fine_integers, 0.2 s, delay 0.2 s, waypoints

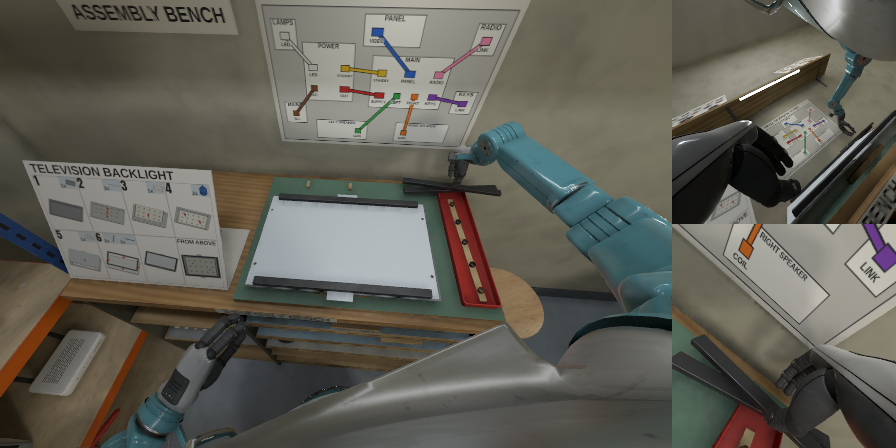R 542 -560 95, 0 1 -100, 87 -49 -1, 30, tips 15 25 124, 21 69 125, 4 70 125. L 302 97 112, 56 -66 -50, -32 38 -87, 18, tips 15 -31 124, 21 -64 125, 4 -63 125. Base. Head -20 52. Camera 115 -26 613, 58 -21 -79, -34 -94 0
54224,-56048,9453,-27047,-15824,-33,2964,1516,2466,12396,2130,6903,12550,401,6956,12503,30208,9680,11170,-8472,23101,-13350,1765,1471,-3063,12422,2062,-6369,12510,361,-6288,12547,0,0,0,-3477,9058

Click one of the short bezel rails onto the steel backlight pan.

54214,-56353,9032,-27222,-15768,-16,2947,1514,2477,12396,2146,6963,12490,365,6895,12524,30212,9683,11130,-8474,23100,-13354,1731,1475,-3093,12428,2059,-6362,12511,364,-6280,12550,-5,15,-2,-3457,9057
